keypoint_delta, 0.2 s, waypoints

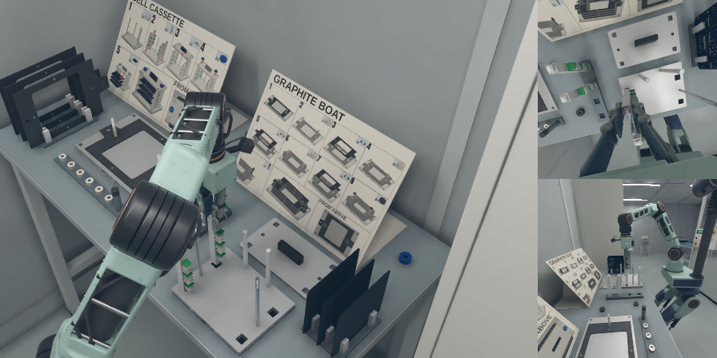R -107 965 856, -1 100 -1, 71 0 -71, 17. Base. Camera 1135, 1 70 71, 100 -1 0

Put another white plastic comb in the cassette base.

R498502500515500488491500511
